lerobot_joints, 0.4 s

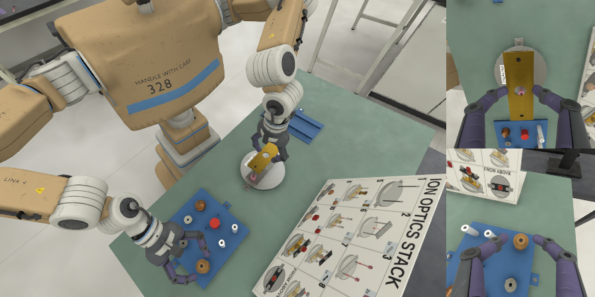R joints 114 47 -125 107 -34 -17 -145, 548 -261 93, 63 23 -75, 34 -94 0, 41, tips 0 -29 146, 0 28 147. L joints 118 -3 -117 72 -70 33 -6, 441 77 113, -1 -1 -100, 99 14 -1, 39, tips 0 28 145, 0 -28 146. Torso joints 424. Base. Camera 621 -205 663, -44 30 -85, 63 78 -5
{"right_j1.pos": 113.6, "right_j2.pos": 46.7, "right_j3.pos": -124.8, "right_j4.pos": 107.1, "right_j5.pos": -33.9, "right_j6.pos": -17.3, "right_j7.pos": -145.4, "right_grip.pos": 32, "right_thumb_x.pos": 0.0, "right_thumb_y.pos": -29.3, "right_thumb_z.pos": 145.8, "right_index_x.pos": 0.0, "right_index_y.pos": 28.3, "right_index_z.pos": 146.6, "left_j1.pos": 118.1, "left_j2.pos": -3.4, "left_j3.pos": -116.8, "left_j4.pos": 72.2, "left_j5.pos": -70.1, "left_j6.pos": 33.1, "left_j7.pos": -6.3, "left_grip.pos": 31, "left_thumb_x.pos": 0.0, "left_thumb_y.pos": 27.5, "left_thumb_z.pos": 144.9, "left_index_x.pos": 0.0, "left_index_y.pos": -28.1, "left_index_z.pos": 145.8, "t1.pos": 423.9, "forward.pos": 0.0, "left.pos": 0.0, "turn_left.pos": 0.0}

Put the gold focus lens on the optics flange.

{"right_j1.pos": 113.6, "right_j2.pos": 46.7, "right_j3.pos": -124.8, "right_j4.pos": 107.0, "right_j5.pos": -33.9, "right_j6.pos": -17.3, "right_j7.pos": -145.4, "right_grip.pos": 32, "right_thumb_x.pos": 0.0, "right_thumb_y.pos": -29.4, "right_thumb_z.pos": 145.8, "right_index_x.pos": 0.0, "right_index_y.pos": 28.3, "right_index_z.pos": 146.5, "left_j1.pos": 117.4, "left_j2.pos": -3.3, "left_j3.pos": -116.9, "left_j4.pos": 72.4, "left_j5.pos": -69.8, "left_j6.pos": 32.4, "left_j7.pos": -6.1, "left_grip.pos": 19, "left_thumb_x.pos": 0.0, "left_thumb_y.pos": -1.9, "left_thumb_z.pos": 132.6, "left_index_x.pos": 0.0, "left_index_y.pos": 15.0, "left_index_z.pos": 125.2, "t1.pos": 423.9, "forward.pos": 0.1, "left.pos": 0.3, "turn_left.pos": 0.0}
